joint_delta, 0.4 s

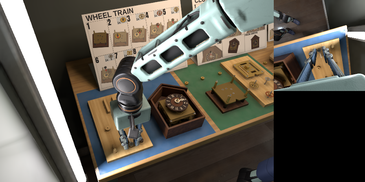R joints -21 50 -4 87 5 44 56, 561 175 899, -1 -1 -100, 65 76 -1, 25. Torso joints 430. Camera 380 502 1511, 31 -63 -72, -89 -46 2

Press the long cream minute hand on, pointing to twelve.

R500500500500500500500476
